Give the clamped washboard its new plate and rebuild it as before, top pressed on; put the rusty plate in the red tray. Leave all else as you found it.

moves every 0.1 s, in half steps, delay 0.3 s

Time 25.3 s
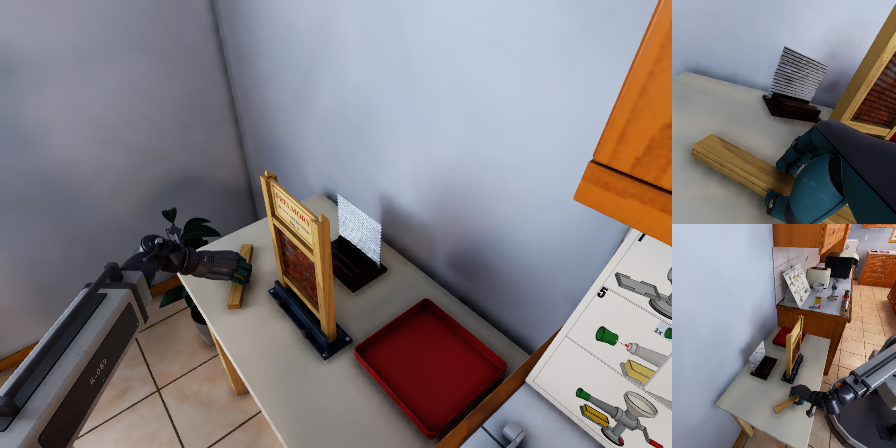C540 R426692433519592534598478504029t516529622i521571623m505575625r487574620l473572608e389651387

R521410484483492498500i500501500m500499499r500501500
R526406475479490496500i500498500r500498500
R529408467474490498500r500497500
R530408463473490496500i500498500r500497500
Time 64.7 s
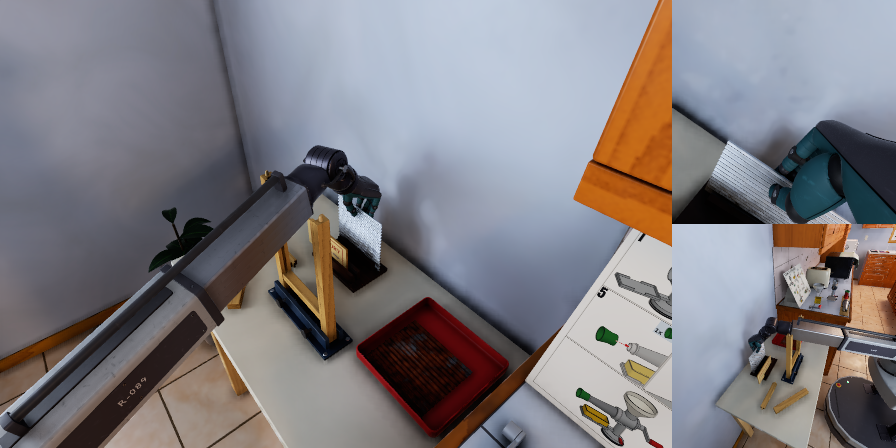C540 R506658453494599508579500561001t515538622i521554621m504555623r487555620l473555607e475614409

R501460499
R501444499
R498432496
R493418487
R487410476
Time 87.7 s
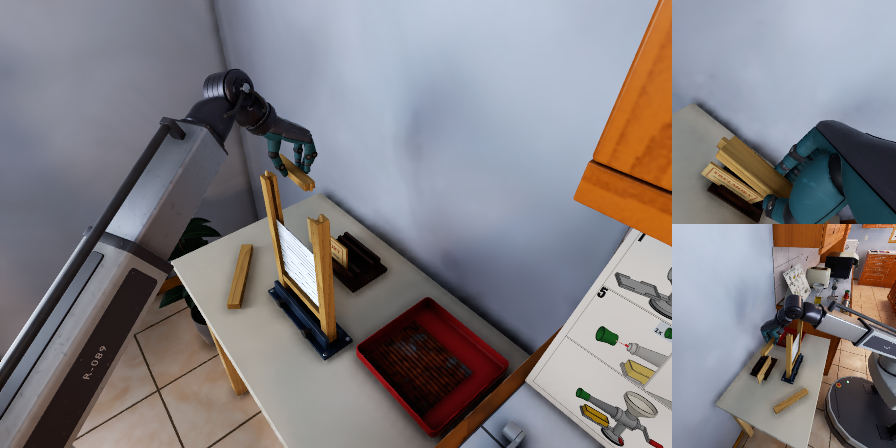C540 R471615438503600497581500558020t516526623i521561622m503561623r488561619l473558608e440578402

R511450413
R509460406
R507480415497498500500
R504496429
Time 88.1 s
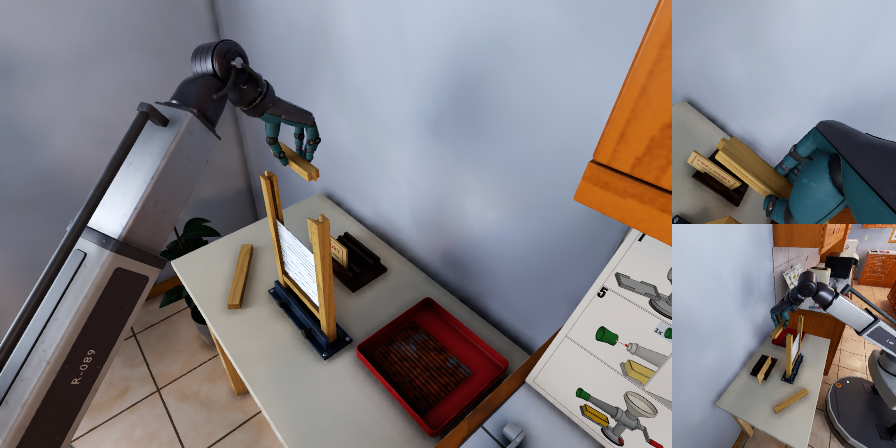C540 R474599422504600496581499559020t516526622i521561622m503561623r488562619l473558608e443565389

R502510452
R501516473
R503512489
hold
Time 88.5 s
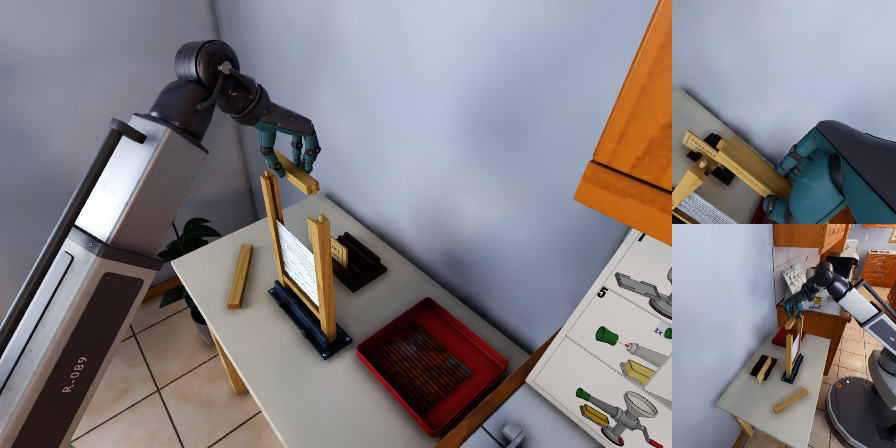C540 R475596405504600496580500560020t516526622i521561622m503561623r488562619l473558608e443561373

hold
hold
hold
hold
R501502501
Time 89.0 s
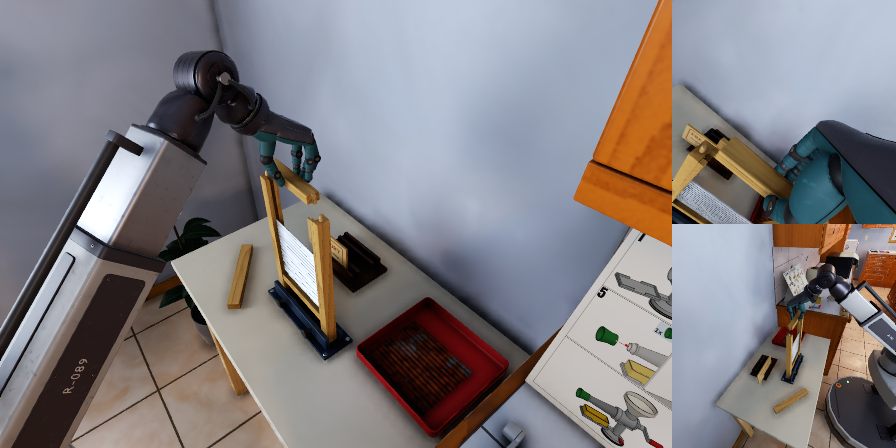C540 R475598402504600495580500560020t516526622i521561622m503561623r488562619l473558608e442563369

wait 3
R503502500
R503506500500498500500
R503510500
R501510499499498501500
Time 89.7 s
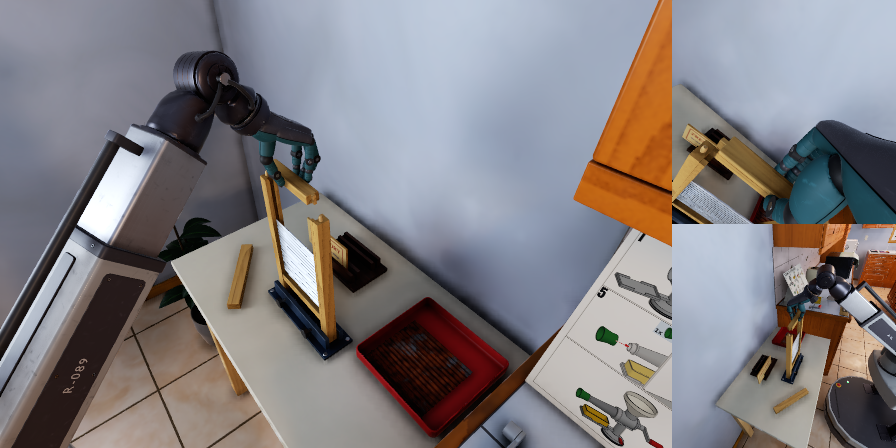C540 R475598403504600495580500560020t516526622i521561622m503561623r488562619l473558608e442564370

R501510499499496501500
R503510500
R503510500
R501510499
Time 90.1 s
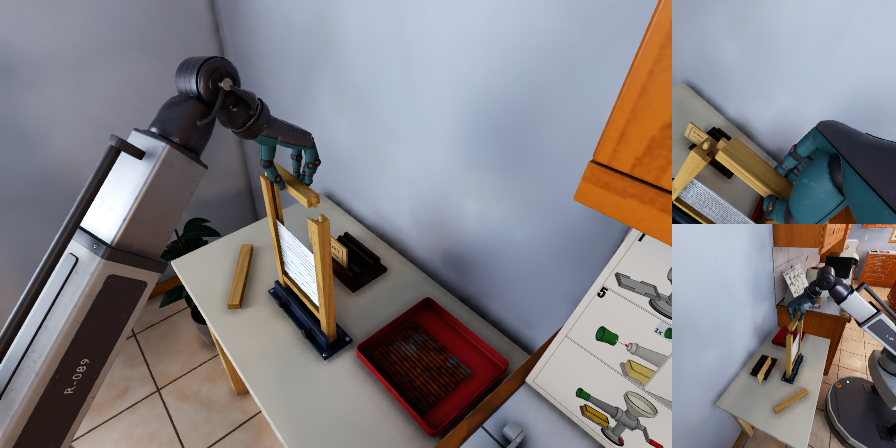C540 R475600402503600495579501561020t516526622i521561622m503561623r488562619l473558608e443565369

R501510499
R503510500
R501510501
R501508501
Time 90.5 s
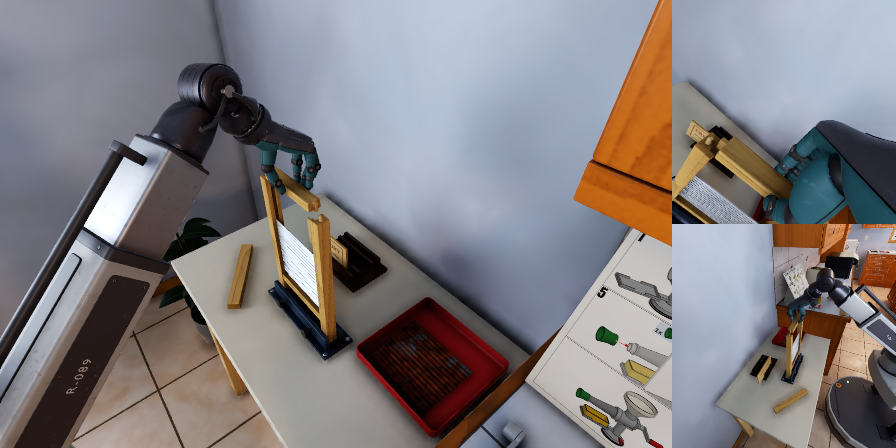C540 R475602402504600495579501562020t516526622i521561622m503561623r488562619l473558608e443567369

R500508503
R501508501501498501500
R501508501503498503500
R503508500
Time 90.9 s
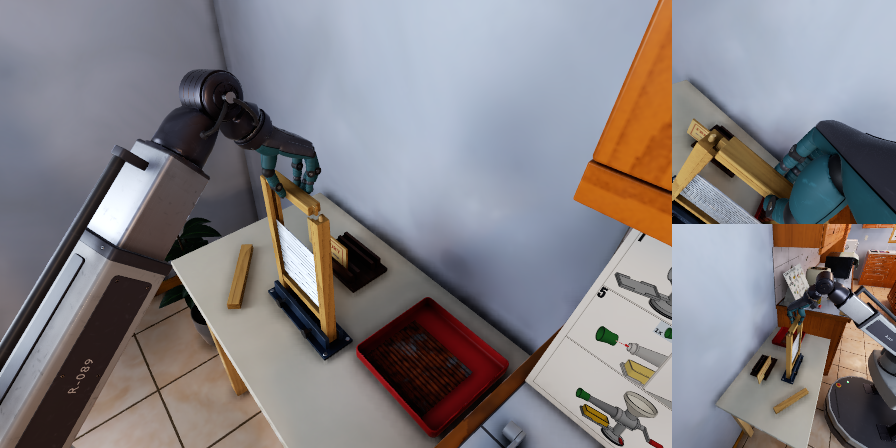C540 R475604402503600495579501562020t516526622i521561622m503561623r488562619l473558608e442569369

R503508500503500503500i499487496m501490495
R503508500503500503500
R503506500
R503504500
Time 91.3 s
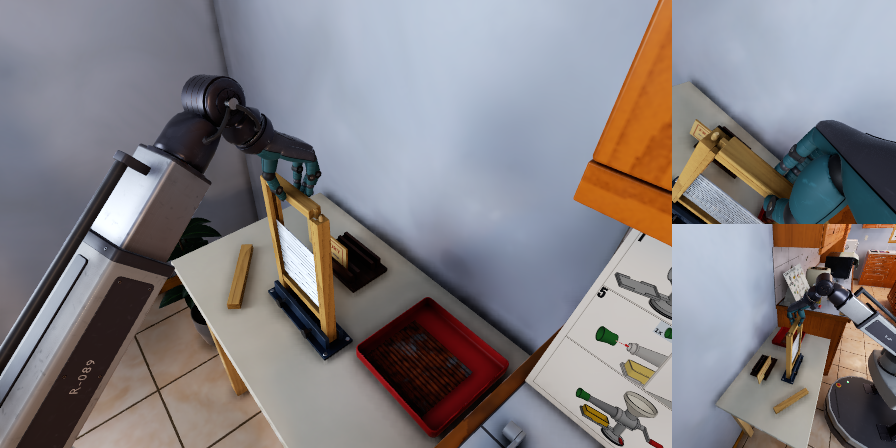C540 R474606403502600496578501562021t515526622i521561622m503561623r488562619l473558608e443570368

hold
hold
R501516499503500500500
R503536497504500501500
